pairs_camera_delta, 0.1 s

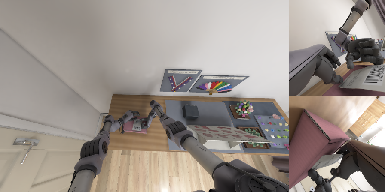R -55 248 827, -98 18 -2, 18 98 -9, 16, tips 15 25 124, 22 68 126, 5 43 74, -11 40 66, -27 38 59. L -60 180 861, 68 8 73, -46 82 34, 30, tips 9 -15 126, 22 -60 125, 5 -60 125, -11 -40 66, -27 -38 60. Base. Camera 1722, 0 -49 -87

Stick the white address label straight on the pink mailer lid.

R: position x=+0 y=+1 z=+0 grip=+1 thumb thumb_x=+0 thumb_y=+0 thumb_z=-1 index index_x=+0 index_y=+0 index_z=+0 middle middle_x=+0 middle_y=+0 middle_z=+0 ring ring_x=+0 ring_y=+0 ring_z=+0 little little_x=+0 little_y=+0 little_z=-1 | L: position x=+0 y=+4 z=+1 rotation rx=-0.3 ry=+0.0 rz=+0.0 grip=+2 thumb thumb_x=+4 thumb_y=+0 thumb_z=+1 index index_x=+0 index_y=+0 index_z=+0 middle middle_x=+0 middle_y=+0 middle_z=+0 ring ring_x=+0 ring_y=+0 ring_z=+0 little little_x=+0 little_y=+0 little_z=+0 | base forward=+0 left=+0 turn_left=+0.0
